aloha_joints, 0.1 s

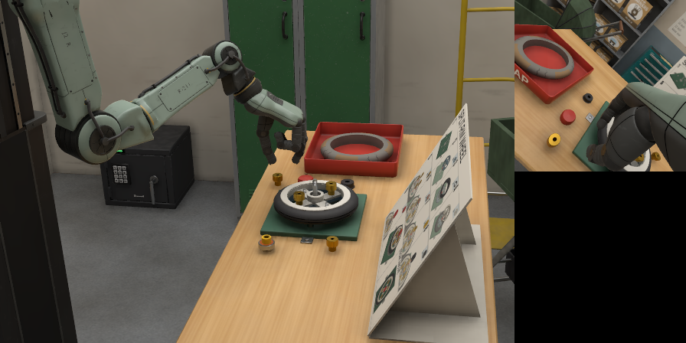R joints -69 2 105 -27 -82 44, 326 427 95, 0 -1 -100, 92 38 0, 18, tips 19 30 149, 20 83 150, 8 52 90, -13 49 79. Torso joints 828. Camera 1049 -1080 804, -42 81 -41, 89 45 -5
[-1.207, 0.041, 1.840, -0.467, -1.432, 0.771, 0.16, 0.019, 0.030, 0.149, 0.020, 0.083, 0.150, 0.008, 0.052, 0.090, -0.013, 0.049, 0.079, 0.828]

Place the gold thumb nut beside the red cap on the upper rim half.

[-1.188, 0.021, 1.801, -0.315, -1.261, 0.530, 0.15, 0.019, 0.030, 0.149, 0.020, 0.083, 0.150, 0.008, 0.052, 0.090, -0.013, 0.049, 0.079, 0.828]
